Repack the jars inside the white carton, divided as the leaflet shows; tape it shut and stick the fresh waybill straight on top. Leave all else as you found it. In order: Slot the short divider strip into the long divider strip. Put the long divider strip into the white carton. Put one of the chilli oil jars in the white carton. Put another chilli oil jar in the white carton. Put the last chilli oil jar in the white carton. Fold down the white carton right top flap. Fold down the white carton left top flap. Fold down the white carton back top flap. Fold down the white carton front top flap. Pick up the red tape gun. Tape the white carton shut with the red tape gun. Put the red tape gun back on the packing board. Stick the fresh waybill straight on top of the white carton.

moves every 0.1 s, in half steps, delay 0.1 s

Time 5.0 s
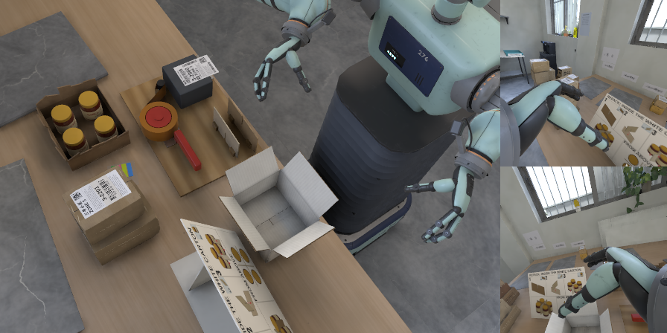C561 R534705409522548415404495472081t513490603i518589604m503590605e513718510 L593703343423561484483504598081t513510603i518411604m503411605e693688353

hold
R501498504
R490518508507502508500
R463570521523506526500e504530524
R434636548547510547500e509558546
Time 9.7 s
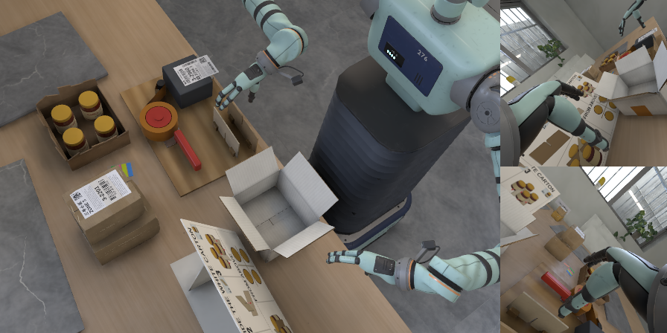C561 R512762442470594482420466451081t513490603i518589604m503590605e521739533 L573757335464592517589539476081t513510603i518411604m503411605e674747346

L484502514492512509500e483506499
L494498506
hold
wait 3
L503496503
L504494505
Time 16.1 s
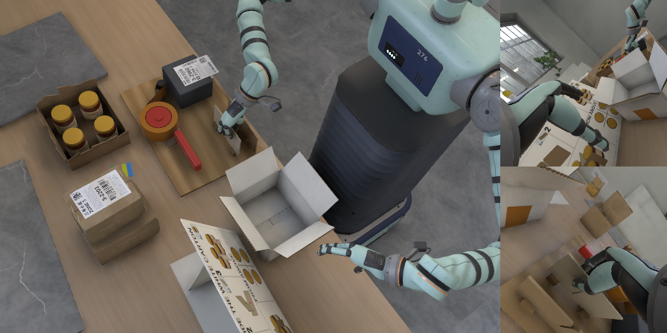C561 R510793440500600500421500439000t514532604i522542605m503542604e522745530 L570757337460591515585542468081t513510603i518411604m503411605e671748346

R501408502
R501410502500498500500
R504432507500486500500
R511458513500470500500
R515480520499452498500
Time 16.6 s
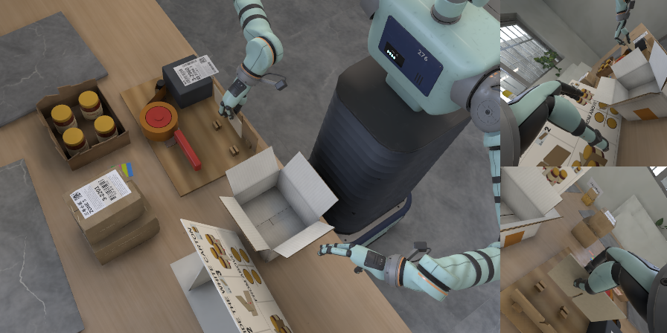C561 R510773441500600500424500436000t512533604i515543606m503543604e519735531 L570758337460591515585542468081t513510603i518411604m503411605e671748346

R519492525499438498500
R519498525500436500500
R518500523500438500500
R518500523499440498500
R518500523499442498500
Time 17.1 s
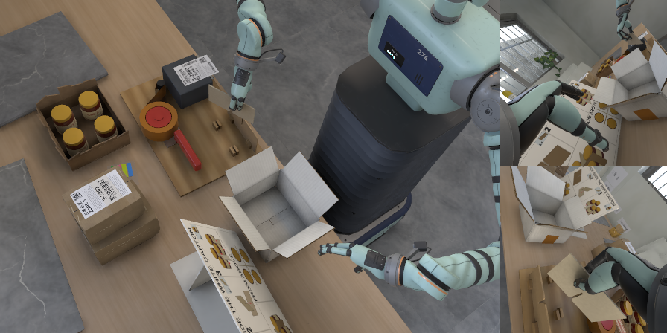C561 R516771447500600501473500404000t512533604i515543606m503543604e523729544 L570757337460591515585542468081t513510603i518411604m503411605e671748346

R518500523498440501500
R518500523500440500500
R518500523499442498500
R518502521499442498500
R520504521500440500500
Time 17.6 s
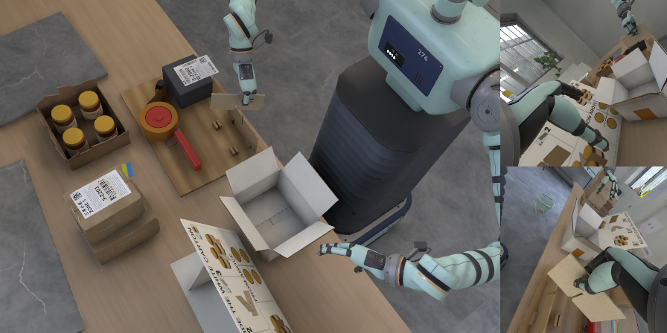C561 R520771452500600500523500403000t512533604i515543606m503543604e524728547 L570757337460591515585542468081t513510603i518411604m503411605e671748346

R518508521500444500500t502518492i501484493m501494497
R514520516502460499500
R507530508502480499500
R503520503i498487494
hold
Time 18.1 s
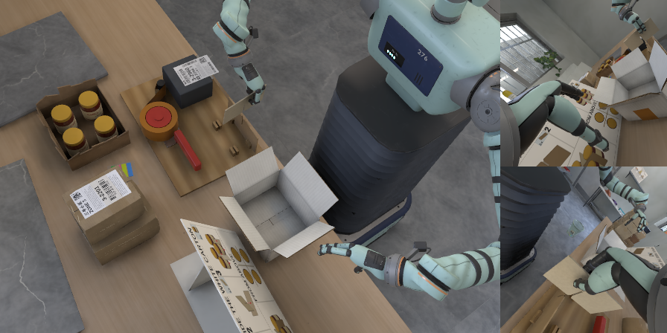C561 R524776457500600500560500420000t512532604i519542605m503544605e523732545 L570757337461591515585542468081t513510603i518411604m503411605e671748346

Ri497489495m501492496
Ri495492496
R503498501
R501500502496510499500
R501502502491520499500t504519492i498488495
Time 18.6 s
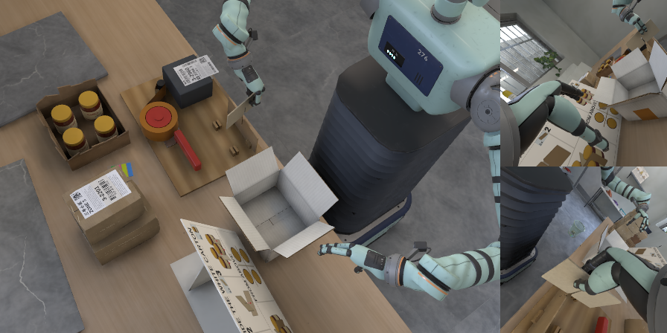C561 R524777457500600500560500420000t511532604i518542605m504544605e524732544 L570757337461591515585542468081t513510603i518411604m503411605e671748346

R503502501489524499500
R503502501489526499500
R501504502492526501500
R502502499492522501500
R502500499494514500500
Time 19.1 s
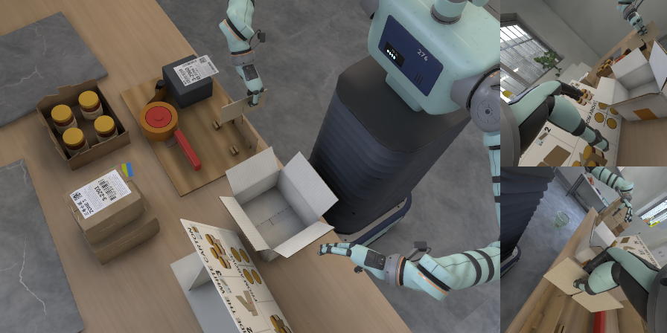C561 R524778456500600492541493409000t512532604i518542605m504543605e527733551 L570757337460591515585542468081t513510603i518411604m503411605e671748346

hold
hold
hold
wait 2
R503498501t504519492m500491495
hold
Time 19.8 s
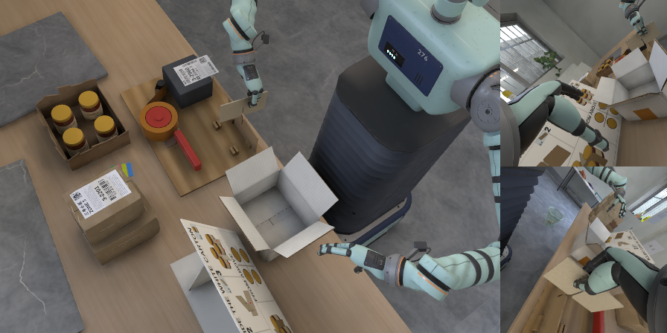C561 R524779456499599489535490407000t512532604i518542605m504543605e529733553 L570757337460591515585542468081t513510603i518411604m503411605e671748346

hold
R501502502503488495500
R501508502503476491500
R501518502502482493500
R503526501
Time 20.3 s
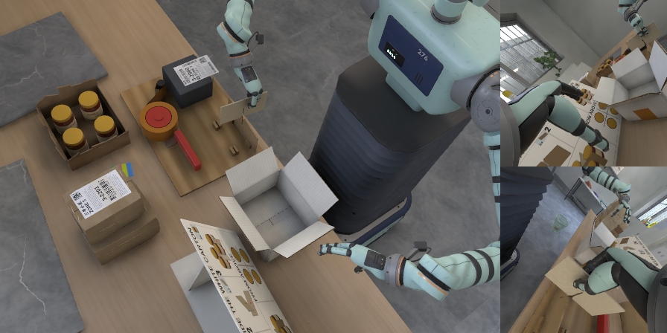C561 R524781456505599491545490411000t512532604i518542605m502542604e527736550 L570757337461591515585542468081t513510603i518411604m503411605e671748346

R503532501500498500500
R503532501
R503528501
R501524502
R501524502
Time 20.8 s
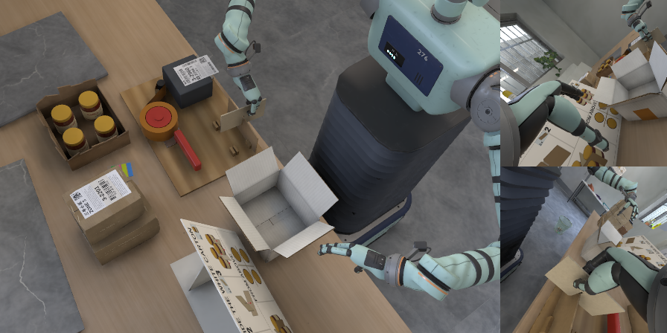C561 R524789456506599491546490412000t512532604i518542605m502542604e529740549 L570757337460591515585542468081t513510603i518411604m503411605e671748346

R503524501
R503528501
R501534502
R501530502
R503520501
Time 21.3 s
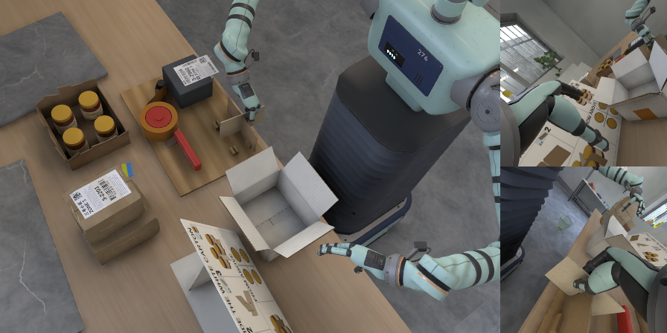C561 R524798456506599491546489412000t512532604i518542605m502542604e530745548 L570757337461591515585542468081t513510603i518411604m503411605e671748346

R503510501
hold
hold
Rt503513495i498492496m502494496
Rt501503499i500498499m501499499
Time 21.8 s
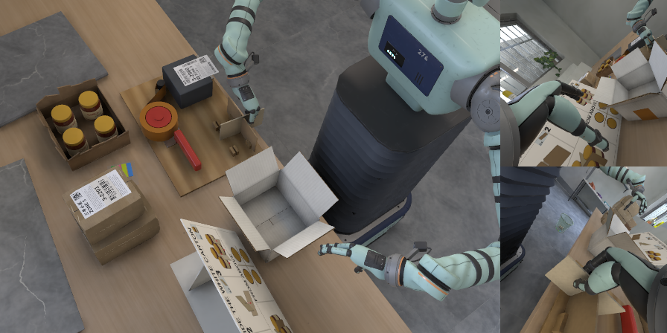C561 R524800456505599491546490412000t512532604i518542605m502542604e531747547 L570757337460591515585542468081t513510603i518411604m503411605e671748346

Rt500499500i500501500m500501500
Rt500499500m499502500
Rt500498500i500501500m499502500
Rt500498500i500502500m499503500
Rt500493500i500509500m499508500
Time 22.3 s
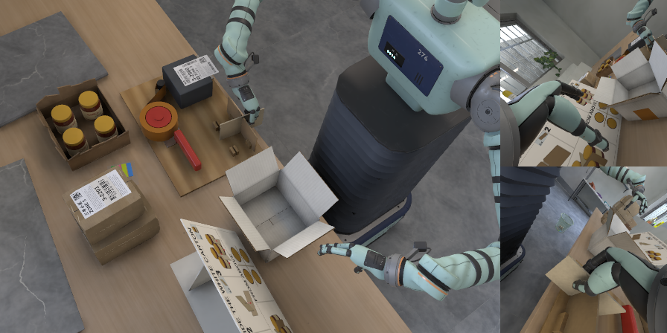C561 R524801456505599491546490412003t512529604i518544606m502545604e531747547 L570757337460591515585542468081t513510603i518411604m503411605e671748346

Rt501489500i500517500m500512501
Rt501491500i500512500
Rt501496500m502507501
hold
Rt500501500
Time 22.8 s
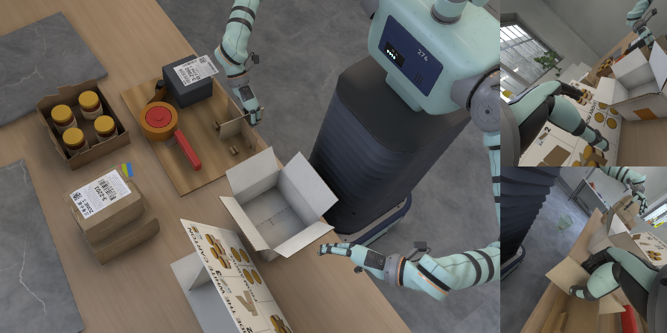C561 R524801456505599491546490412025t513520604i518558606m503557605e531747547 L570757337461591515585542468081t513510603i518411604m503411605e671748346

R501488502
R501462502
R500442500500502500500
R501444497500510500500
R501458496502522499500
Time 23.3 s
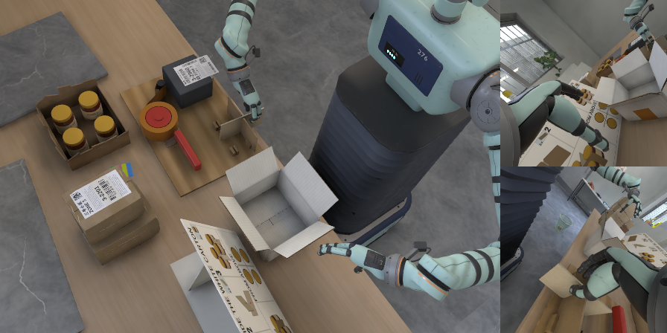C561 R524792456505599491544490411025t513521604i518558606m503558605e529743548 L570757337460591515585542468081t513510603i518411604m503411605e671748346

R499476490504548499500
R497490486506568498500e503494509
R499496485506570498500e505508503
R499498485504568499500e506524492
R499498484504568501500
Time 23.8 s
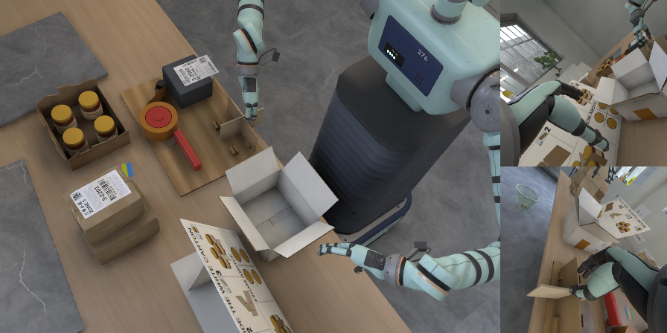C561 R523788453502600495494495400025t513521604i518558606m503558605e529739551 L570757337460591515585542468081t513510603i518411604m503411605e671748346

R499498484504568501500
R499498484504568501500
R499498484504568501500
R497498484506568500500
R499498485506560500500
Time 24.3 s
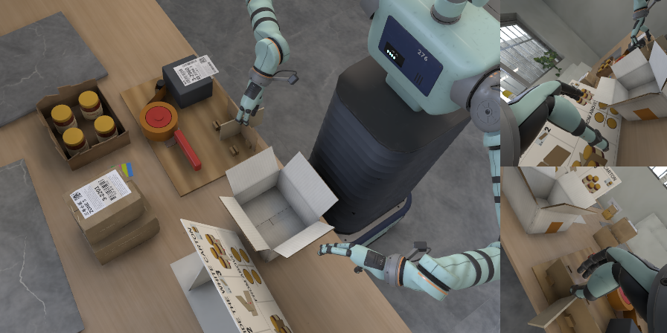C561 R522788448501600499431500428024t513521604i518558606m503558605e530752539 L570757337461591515585542468081t513510603i518411604m503411605e671748346

R499496492503534501500
hold
R501498504501502502500
hold
hold
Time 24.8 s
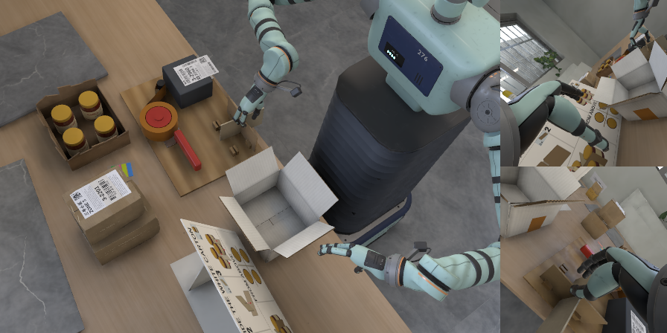C561 R522788447500600499420500439024t513521604i518558606m503558605e530755535 L570757337460591515585542468081t513510603i518411604m503411605e671748346

R499526504502500499500
R497550509
R498552507
R501546504
R503526503
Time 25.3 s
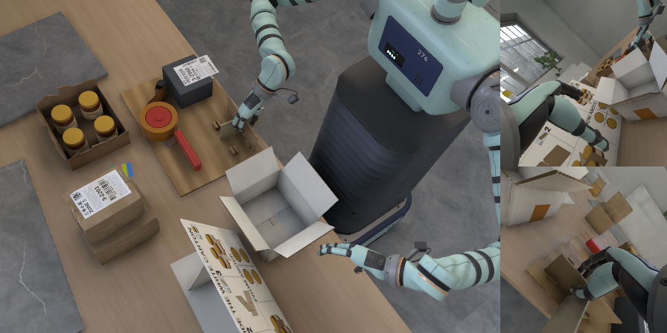C561 R522798448501600500420501440024t513521604i518558606m503558605e532759536 L570757337460591515585542468081t513510603i518411604m503411605e671748346

R503506501
hold
R501498502
Rt500503500i499496500m500497500
Rt500505500i499494500m500495500
Ri500494500m500495500
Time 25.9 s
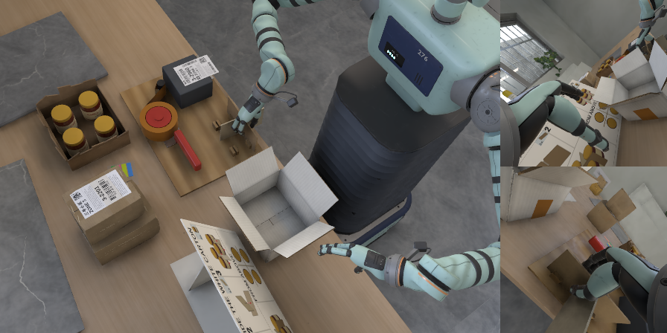C561 R522801448500600500420501439024t513521604i518557606m503557605e534760537 L570757337460591515585542468081t513510603i518411604m503411605e671748346

Rt500504500i500493500m500494500
Rt500504500i500493500m500494500
Rt500504500i500493500m500494500
Rt500504500i500493499m500494499
Rt500504500i500494499m500494499
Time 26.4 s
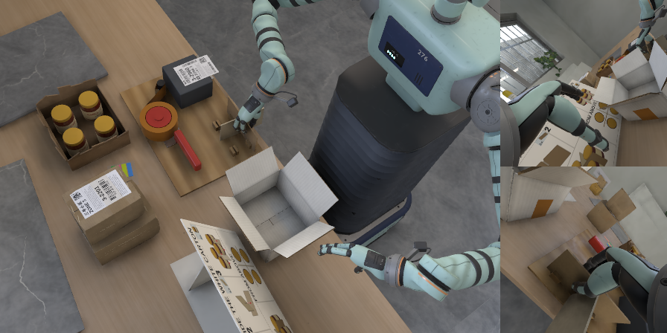C561 R522801448500600500420501440008t513528604i518547606m503549606e534760537 L570757337460591515585542468081t513510603i518411604m503411605e671748346

Rt500504500i500497499m500495500
Rt500504500
Rt500503499i500496499m501500500
Rt501510496i499491497m501498498
Rt502517492i498486494m501495496
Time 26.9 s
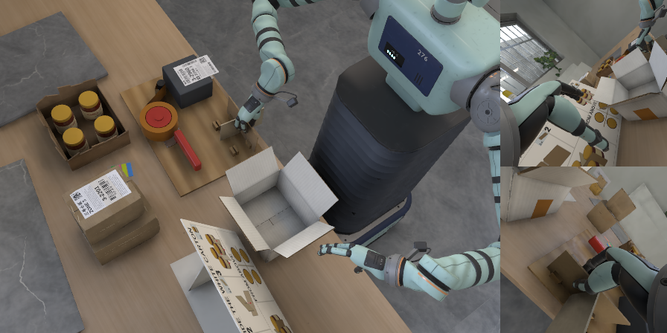C561 R522801448500600500420500440000t513531605i518545606m503543606e534760537 L570757337460591515585542468081t513510603i518411604m503411605e671748346

Rt502519492i498485493m500494496
R501494502i499484493m500494497
R501474502
R501452502i499485493
R495432497
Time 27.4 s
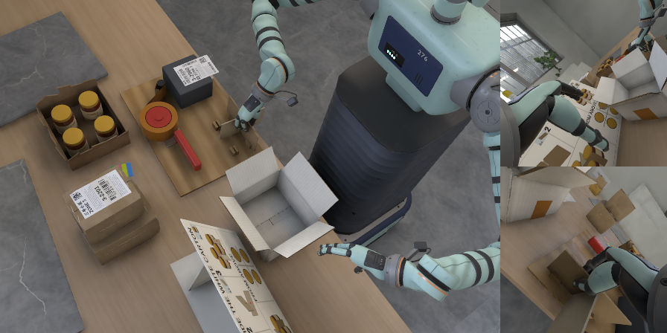C561 R522797448500600500420500440000t514532604i519543606m504542604e532758536 L570757337460591515585542468081t513510603i518411604m503411605e671748346

R487420492
R479410488
R478404486
R480404485
R482408483
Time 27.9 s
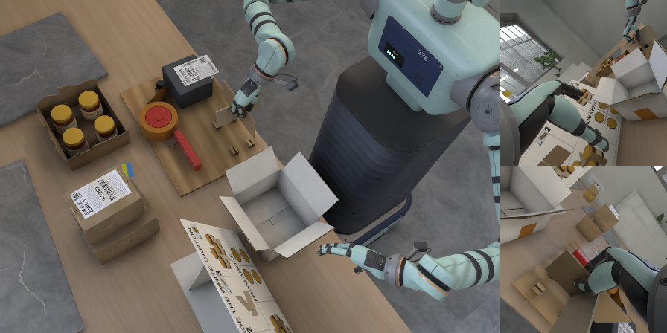C561 R518777445500600500420500439000t513532604i516543605m504542604e525750532 L570757337460591515585542468081t513510603i518411604m503411605e671748346

R489418474
R499432465500498500500
R509448451
R520462439
R531476428500498500500
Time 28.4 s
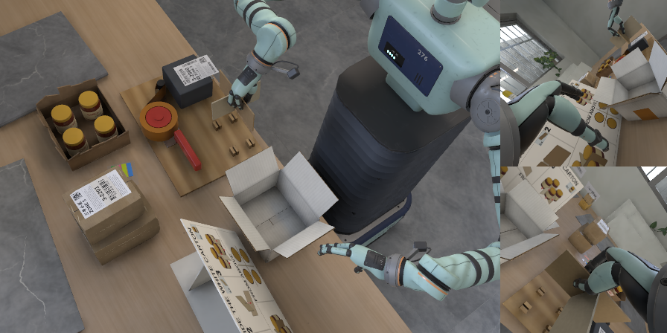C561 R516757436500600500421501439000t513532604i516543605m504542604e517737519 L570757337461591515585542468081t513510603i518411604m503411605e671748346

R539486422
R542492416498498501500
R545496413e516504404
R545498413498498501500
R545498413
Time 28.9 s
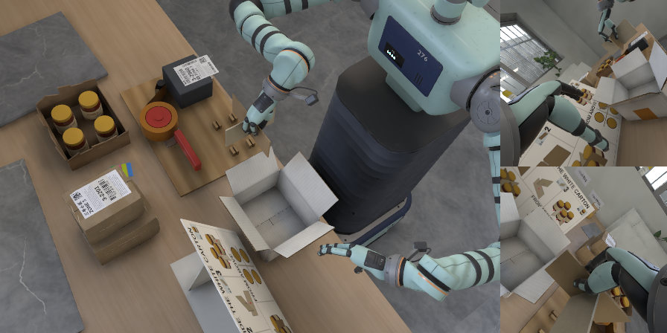C561 R527754411501600501422501438000t513532604i516543605m504542604e519733489 L570758337461591515585542468081t513510603i518411604m503411605e671748346

R545496413498498501500
R545496413498496501500
R543498414
R542502418
R537512433496498499500
